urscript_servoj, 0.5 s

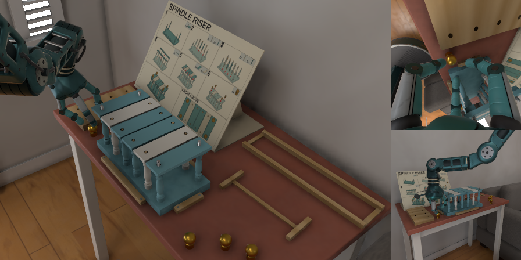R joints -20 29 57 18 -86 87, 513 137 65, 14 -35 -93, 35 -86 37, 46, tips 0 -31 153, 27 16 152, -27 16 152. Torso joints 769. Base. Camera -227 -509 763, 72 32 -62, 41 -91 1
servoj([-0.3517, 0.4988, 0.9930, 0.3157, -1.5049, 1.5143])
rq_move(176)
set_thumb([0.000, -0.031, 0.153])
set_index([0.027, 0.016, 0.152])
set_middle([-0.027, 0.016, 0.152])
set_torso([0.769])
set_base([0.000, 0.000, 0.0000])

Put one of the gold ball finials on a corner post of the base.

servoj([-0.3517, 0.5399, 0.8113, 0.3217, -1.3716, 1.4698])
rq_move(206)
set_thumb([0.000, -0.021, 0.153])
set_index([0.020, 0.012, 0.152])
set_middle([-0.020, 0.012, 0.152])
set_base([0.000, 0.000, 0.0001])
